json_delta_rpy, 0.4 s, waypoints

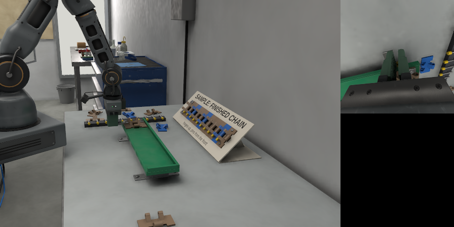R 388 -74 70, 6 13 -99, 48 86 15, 8. Base. Camera -300 -1019 459, 70 65 -29, 69 -72 2

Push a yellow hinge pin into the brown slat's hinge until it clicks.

{"arm": {"position": {"x": 6.3, "y": -3.7, "z": 0.1}, "rotation": {"roll": 0.0, "pitch": 0.0, "yaw": 0.1}, "grip": 0.00}}
